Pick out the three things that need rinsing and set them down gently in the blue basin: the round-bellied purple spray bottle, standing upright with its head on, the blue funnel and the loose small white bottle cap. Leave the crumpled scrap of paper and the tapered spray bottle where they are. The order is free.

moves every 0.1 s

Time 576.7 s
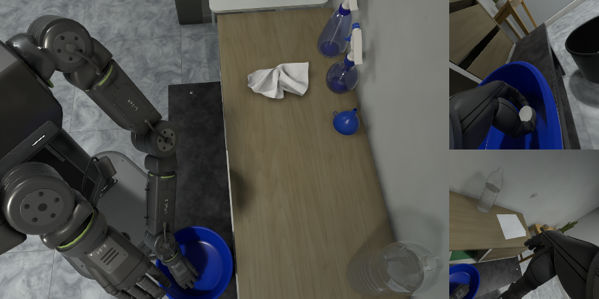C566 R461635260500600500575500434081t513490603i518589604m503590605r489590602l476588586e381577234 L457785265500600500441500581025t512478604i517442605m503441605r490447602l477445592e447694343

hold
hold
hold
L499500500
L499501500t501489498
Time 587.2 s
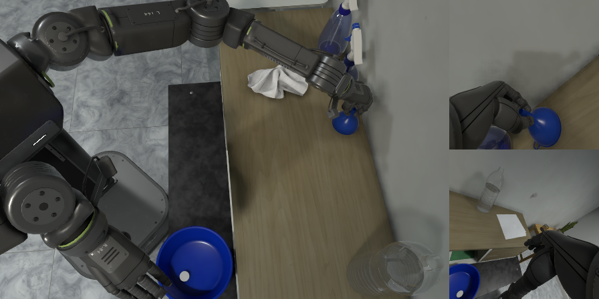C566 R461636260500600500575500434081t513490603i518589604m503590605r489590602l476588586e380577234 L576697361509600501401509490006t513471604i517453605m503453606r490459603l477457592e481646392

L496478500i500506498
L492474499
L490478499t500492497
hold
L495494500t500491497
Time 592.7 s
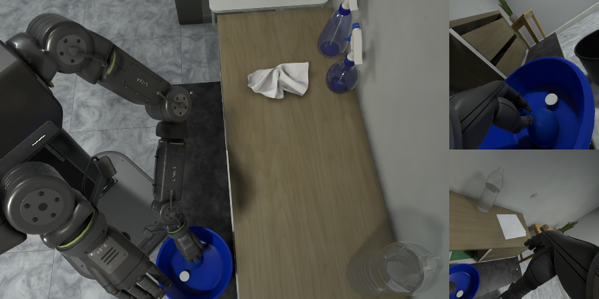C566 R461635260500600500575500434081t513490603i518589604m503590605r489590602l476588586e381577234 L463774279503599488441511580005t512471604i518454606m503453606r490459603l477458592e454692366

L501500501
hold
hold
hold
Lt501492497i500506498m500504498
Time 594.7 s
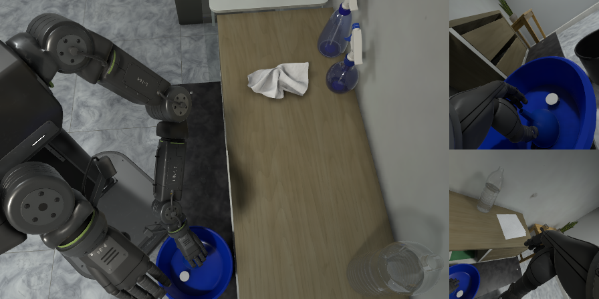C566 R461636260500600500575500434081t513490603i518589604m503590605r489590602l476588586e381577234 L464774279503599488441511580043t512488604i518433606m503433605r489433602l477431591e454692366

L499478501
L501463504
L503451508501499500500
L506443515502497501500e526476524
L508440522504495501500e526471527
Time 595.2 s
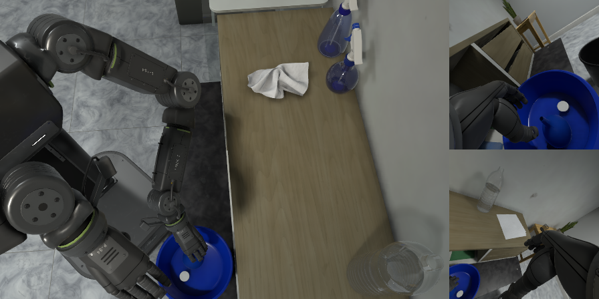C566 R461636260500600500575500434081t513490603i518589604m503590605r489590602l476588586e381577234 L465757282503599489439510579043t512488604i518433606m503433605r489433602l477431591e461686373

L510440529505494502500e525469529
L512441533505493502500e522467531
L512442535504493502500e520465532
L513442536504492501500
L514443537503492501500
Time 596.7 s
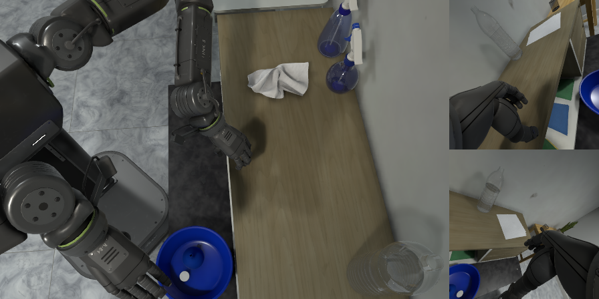C566 R461636260500600500575500434081t513490603i518589604m503590605r489590602l476588586e381577234 L496694329500600500414500552043t512488604i518433606m503433605r489433602l477431591e470631413

L546469541500489500500
L546470541500489499500
L546470541500489499500e482475513
L546470540500489499500e485482510
L546470541500489499500e487485508
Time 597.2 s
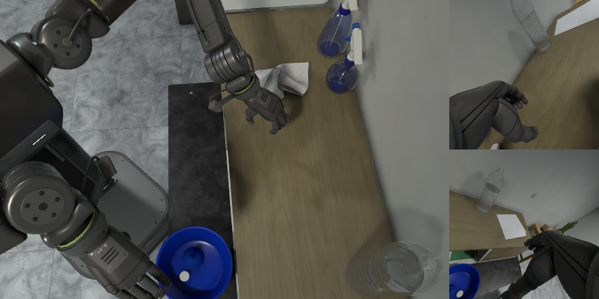C566 R461635260500600500575500434081t513490603i518589604m503590605r489590602l476588586e381577234 L517682346500600499407500537043t512488604i518433606m503433605r489433602l477431591e462616419

L546470541500489499500
L545470541500489499500
L545470540500489499500
L545470540501489499500
L546470540501489498500
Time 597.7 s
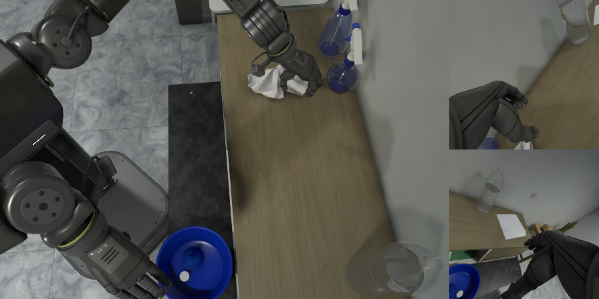C566 R461635260500600500575500434081t513490603i518589604m503590605r489590602l476588586e380577234 L537670363501600499403501522043t512488604i518433606m503433605r489433602l477431591e459613420

L545470541500489498500
L545471541500489498500
L545471541500489497500
L546472541501489497500
L545474540501489496500
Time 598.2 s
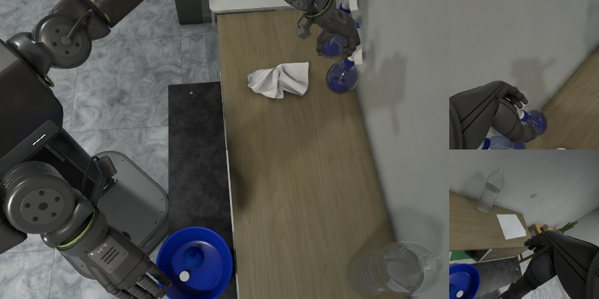C566 R461635260500600500575500434081t513490603i518589604m503590605r489590602l476588586e380577234 L555659378503600499400504508043t512488604i518433606m503433605r489433602l477431591e464618418

L542479538501490496500
L537486535501490496500
L529497527501492497500
L521506519501494497500
L511508511
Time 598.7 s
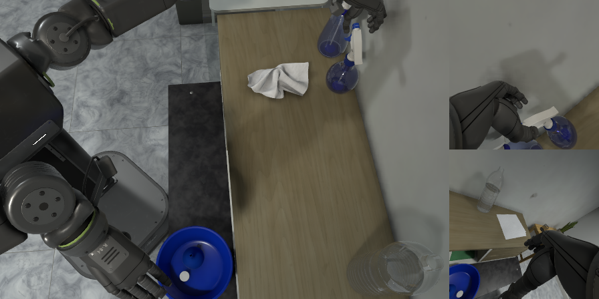C566 R461636260500600500575500434081t513490603i518589604m503590605r489590602l476588586e380577234 L571655392508600500400508495043t512488604i518433606m503433605r489433602l477431591e473629409

L504505505
hold
L499500500
hold
hold
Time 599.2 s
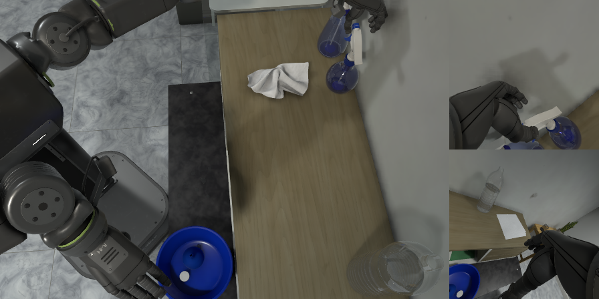C566 R461635260500600500575500434081t513490603i518589604m503590605r489590602l476588586e380577234 L572656393509600501401509495043t512488604i518433606m503433605r489433602l477431591e473630409

L502509499t501496501i500504500m500504501r500504500l500504500
L505520499t501494500i500503500m500501501
L505529499t500497500m500501500r500502500
L503531500t500497500i500502500m500501500r500501500
L500527500t500493499i500505499m500503499
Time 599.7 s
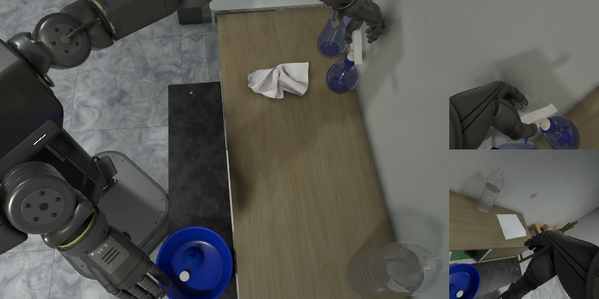C566 R461636260500600500575500434081t513490603i518589604m503590605r489590602l476588586e380577234 L574665393509600500401509495035t513484605i518437606m503436605r489436602l477435591e474632408

L498521500t500499500i500502500m500501500
Lt500502500i500499500m500501500
L498505500i500498500
Lt500502500
hold
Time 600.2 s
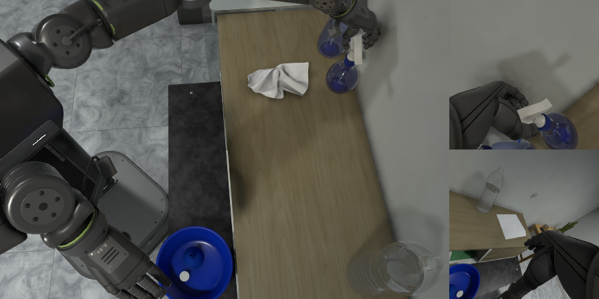C566 R461635260500600500575500434081t513490603i518589604m503590605r489590602l476588586e380577234 L574670393509600501401509495034t513484604i518438605m503437605r489437602l477435591e474633408

hold
hold
hold
L497498499
hold
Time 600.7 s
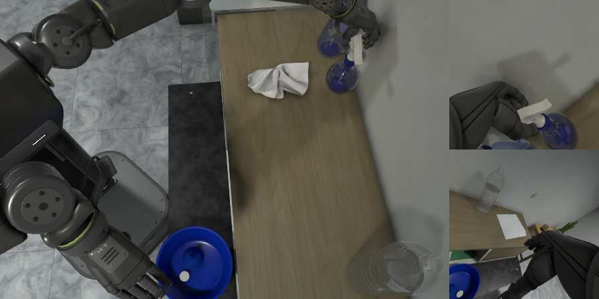C566 R461636260500600500575500434081t513490603i518589604m503590605r489590602l476588586e380577234 L574670393509600501401509495034t513484604i518437605m503437605r489437602l477435591e474633408

hold
hold
hold
Lt500495500i500504500m500505500r500505500l500506500
hold
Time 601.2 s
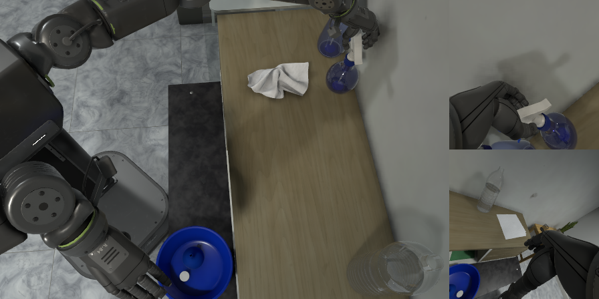C566 R461635260500600500575500434081t513490603i518589604m503590605r489590602l476588586e380577234 L574670393509600501401509495030t513482604i518439605m503439605r489439602l477438591e473633408

Li500504500m500505500r500505500l500506500
Lt500496500i500504500m500505500r500505500l500505500
Lt500496500i500504500m500505500r500505500l500505500
Li500504500m500505500r500506500l500505500
Lt500496500i500504500m500505500r500506500l500505500
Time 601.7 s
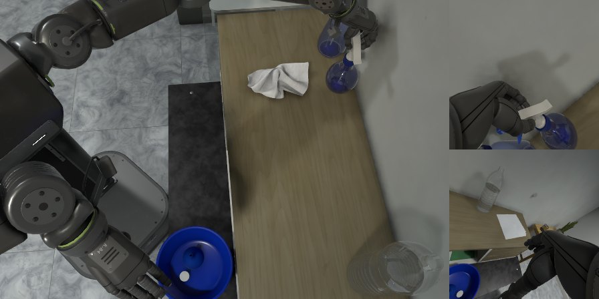C566 R461635260500600500575500434081t513490603i518589604m503590605r489590602l476588586e380577234 L574670393509600501401509495019t513476604i518445605m503446605r489446602l477445591e473633408

Lt500496500i500504500m500505500r500506500l500504500
Lt500501500i500504500m501500500r500506500l500504500
Lt500496499i500501500m501501499r500501499
Lt500489497i500503499m500502499r500502499
Lt501483495i499505498m500504498r500502499
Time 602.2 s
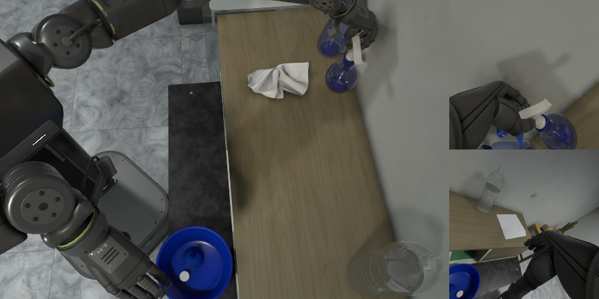C566 R461636260500600500575500434081t513490603i518589604m503590605r489590602l476588586e380577234 L574670393509600501401509495016t513475604i518447605m503448605r489451602l477450591e473633408

L498494500t501484495i499507498r500502499
L497486500i499508497m500506498l500501500
L495478500t500485495
L491475499i500509497
L489478499
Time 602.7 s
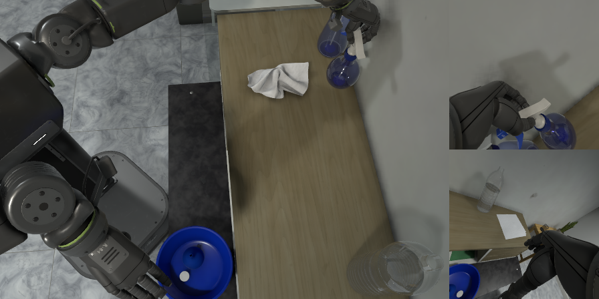C566 R461636260500600500575500434081t513490603i518589604m503590605r489590602l476588586e380577234 L573663393509600501401509495014t514475604i517447605m503449605r489451602l477451591e473631409

hold
L495493500
hold
Lt499485495r501501500
hold
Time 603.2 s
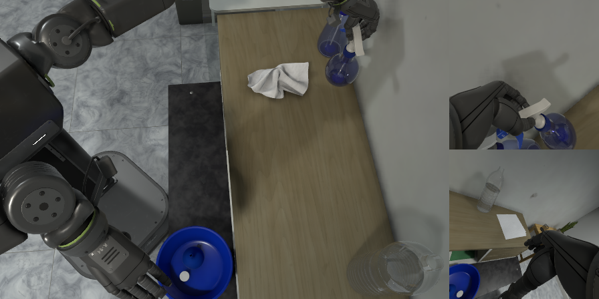C566 R461636260500600500575500434081t513490603i518589604m503590605r489590602l476588586e380577234 L572661392509600501401509495014t514475604i517447605m503449605r489451602l477451591e472629410

hold
hold
L490496489500502501500
L482493478500505502500
L471490464500509502500t498485496i500508498m501505498
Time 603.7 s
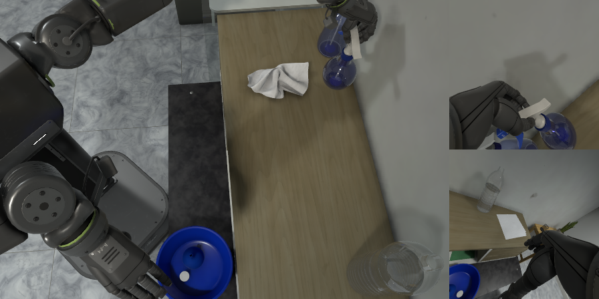C566 R461636260500600500575500434081t513490603i518589604m503590605r489590602l476588586e380577234 L568660388508600500400508498014t513475604i517447605m503449605r490451602l477451591e471628412

L464488456499511503500
L457489450499512503500
L454492448499513504500
L451496449500513504500
L449499450500514503500e490487507
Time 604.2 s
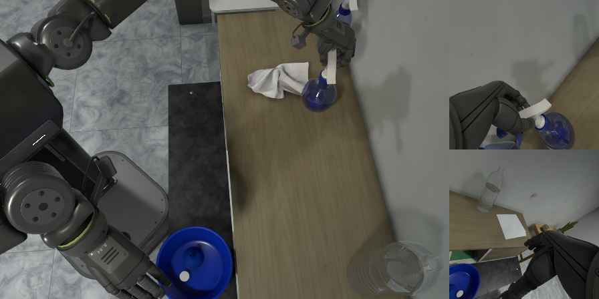C566 R461636260500600500575500434081t513490603i518589604m503590605r489590602l476588586e380577234 L551657368504600500401504515015t513475605i518447605m504449605r490451602l477451592e466619416

L447501451500514503500e491490506
L446502451500514502500e494494504
L446503451499513502500
L446503452499513502500
L446503452499513502500
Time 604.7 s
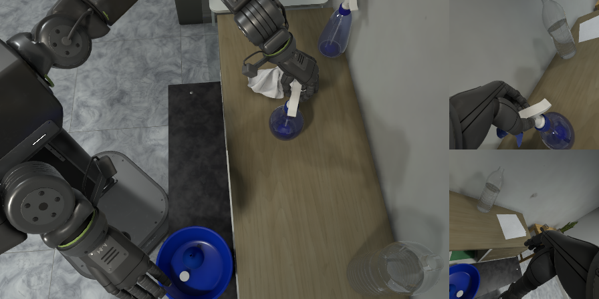C566 R461635260500600500575500434081t513490603i518589604m503590605r489590602l476588586e380577234 L529658348502600499406502534015t513475605i518447605m504449605r490451602l477451592e463615418

L446503452500514502500
L446504452500514502500
L447504452500514502500
L447505452499513502500
L447505452499513502500
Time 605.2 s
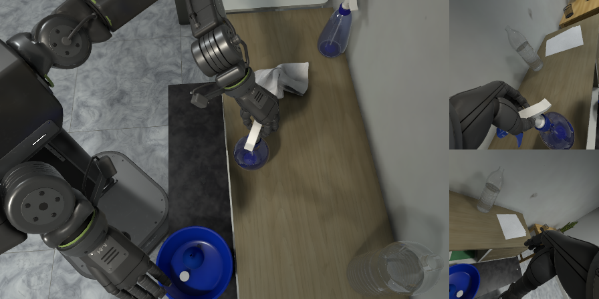C566 R461635260500600500575500434081t513490603i518589604m503590605r489590602l476588586e381577234 L507661328499600499414500551015t513475605i518447605m504449605r490451602l477451592e468623415

L447508452499513502500e527542470
L449510452499513502500e528534463
L452516451499513501500e527524461
L456523451499513501500e525518459
L462534453499512501500e522515460
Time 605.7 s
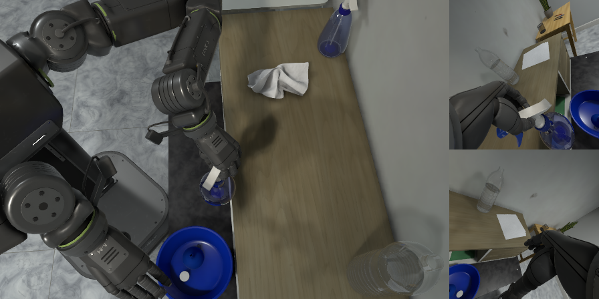C566 R461635260500600500575500434081t513490603i518589604m503590605r489590602l476588586e381577234 L487668308497600499425499566015t513475605i518447605m504449605r490451602l477451592e479636400

L469543456499511500500e519513461
L477550459499509499500e515517462
L483553461499507498500e511523462
L487556461499506498500
L489558462499505498500
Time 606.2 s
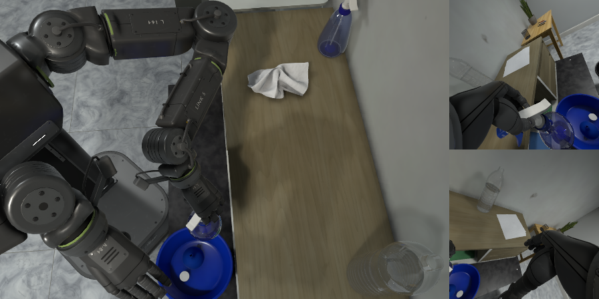C566 R461635260500600500575500434081t513490603i518589604m503590605r489590602l476588586e381577234 L478689290498600498433500575015t513475605i518447605m504449605r490451602l477451592e485644383

L491559462499504498500
L492559463499504498500
L492559463498504498500
L492560464498504498500
L492561466498503497500
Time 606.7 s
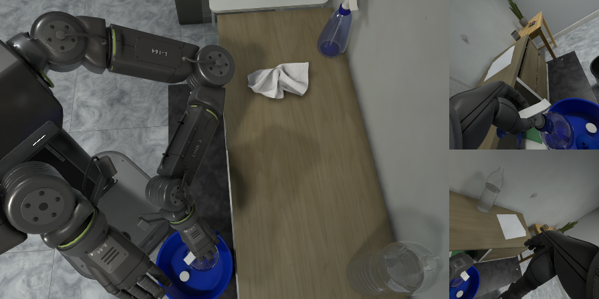C566 R461635260500600500575500434081t513490603i518589604m503590605r489590602l476588586e381577234 L475714274500600497438503579015t513475605i518447605m504449605r490451602l477451592e483660368

L493561468498503497500
L494559473498503498500
L496555479498502499500
L497549488498501499500
L499542496
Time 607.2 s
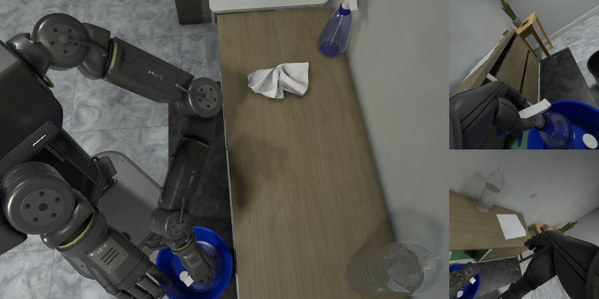C566 R461636260500600500575500434081t513490603i518589604m503590605r489590602l476588586e381577234 L473735264502600495441505581015t513475605i518447605m504449605r490451602l477451592e476673357

L500532500
L500523501
L500515501
L500509501
L500505501
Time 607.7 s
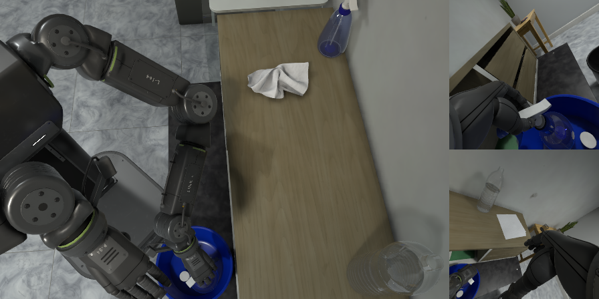C566 R461635260500600500575500434081t513490603i518589604m503590605r489590602l476588586e381577234 L473745264503600494441506581015t513475605i518447605m504449605r490451602l477451592e472677356

hold
hold
hold
hold
hold
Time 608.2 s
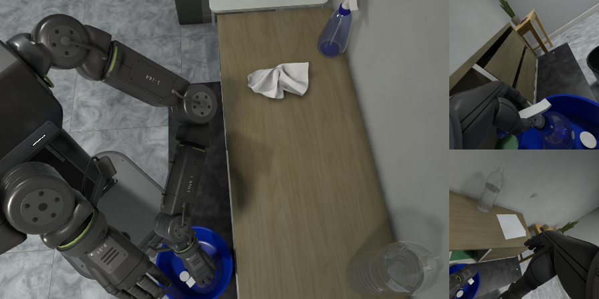C566 R461635260500600500575500434081t513490603i518589604m503590605r489590602l476588586e381577234 L473746264503600494441506580015t513475605i518447605m504449605r490451602l477451592e472678356

L500500501t500484494r499501500
hold
hold
hold
Lt499488496i500505498m500504498
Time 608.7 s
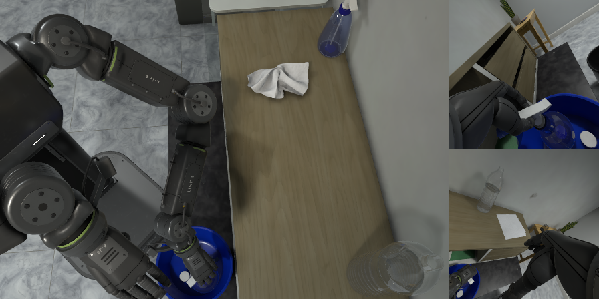C566 R461635260500600500575500434081t513490603i518589604m503590605r489590602l476588586e381577234 L474746264503600494441506580014t513475604i518447605m504449605r489451603l477451592e472678356

Lt500496499i500502499m500501499
Lt500501500i500499500m500499500r500499500l500499500
Lt500501500i500499500m500499500r500498500l500498500
Lt500501500i500498500m500498500r500497500l500497500
Lt500502500i500497500m500497500r500497500l500497500
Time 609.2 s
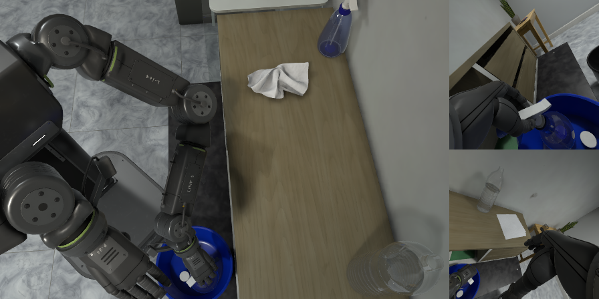C566 R461635260500600500575500434081t513490603i518589604m503590605r489590602l476588586e381577234 L474746264503600494441506580019t513477605i518445605m504447605r489449603l477449592e472678356

Lt500505500i500494500m500493500r500493500l500493500
Lt500510500i500490500m500489500r500488500l500487501
Lt500514500i500486500m500486500r501484500l500482501
Lt500516500i500484500m500485500r501481500l499482500
Li500489500m500488500l501489499
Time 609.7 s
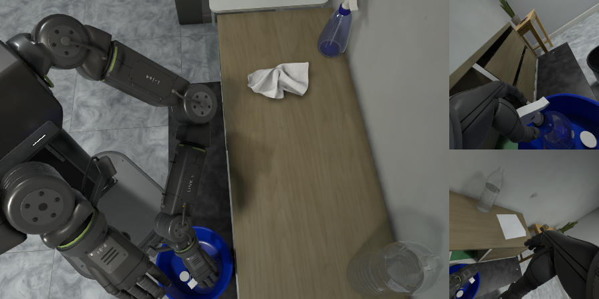C566 R461635260500600500575500434081t513490603i518589604m503590605r489590602l476588586e381577234 L473746264503600494441506580048t513491605i518430605m503431605r489431603l476429593e472678356

hold
Lr500498499l501497499
hold
L499498500
L499489500e506493500
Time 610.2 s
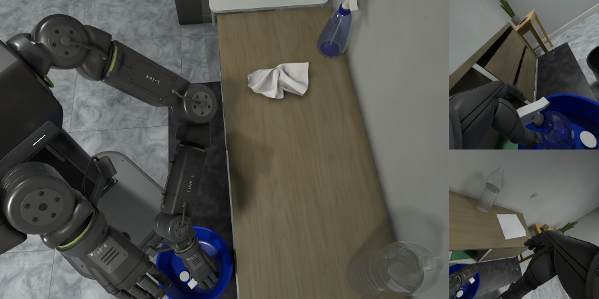C566 R461635260500600500575500434081t513490603i518589604m503590605r489590602l476588586e381577234 L473746264503600494441506580061t513497605i518425605m503424605r490424602l477423591e472678356

L499477501
L498461503
L496449506
L490447512
L486452518e512482517
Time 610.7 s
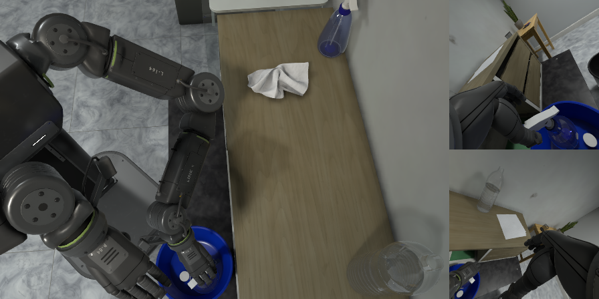C566 R461636260500600500575500434081t513490603i518589604m503590605r489590602l476588586e381577234 L472729267503600494441507580061t513497605i518425605m503424605r490424602l477423591e477672359

L483465521e509486517
L484476521
L488487515
hold
hold
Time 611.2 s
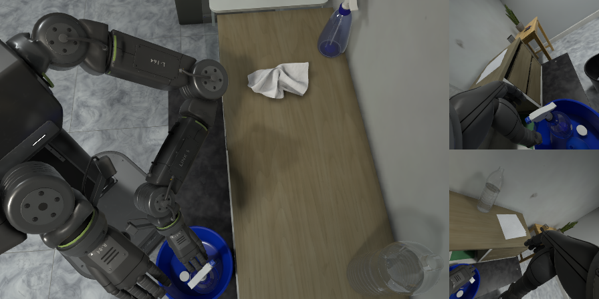C566 R461635260500600500575500434081t513490603i518589604m503590605r489590602l476588586e381577234 L467721273503600494441507580061t513497605i518425605m503424605r490424602l477423591e479668365

hold
hold
hold
hold
hold
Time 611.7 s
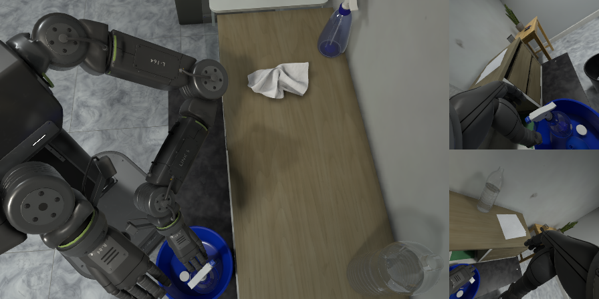C566 R461635260500600500575500434081t513490603i518589604m503590605r489590602l476588586e381577234 L467721273503600494441506580061t513497605i518425605m503424605r490424602l477423591e479668365

hold
hold
hold
hold
hold
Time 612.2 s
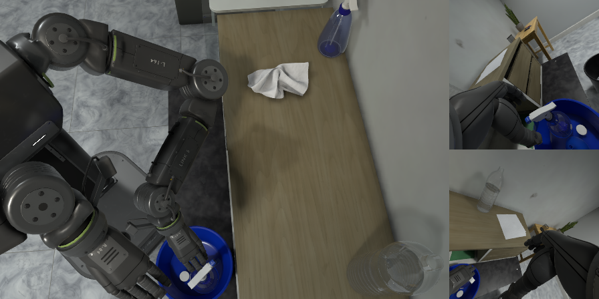C566 R461635260500600500575500434081t513490603i518589604m503590605r489590602l476588586e381577234 L467721273503600494441506580061t513497605i518425605m503424605r490424602l477423591e479668365

hold
hold
hold
hold
hold
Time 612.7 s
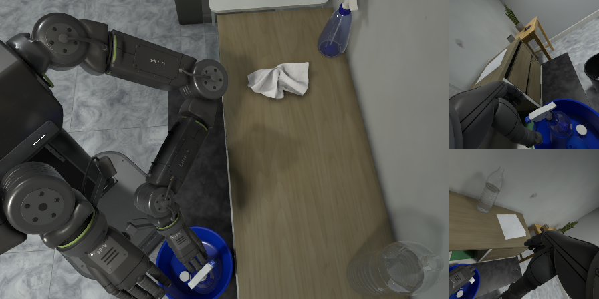C566 R461635260500600500575500434081t513490603i518589604m503590605r489590602l476588586e381577234 L467721273503600494441506580061t513497605i518425605m503424605r490424602l477423591e479668365

done
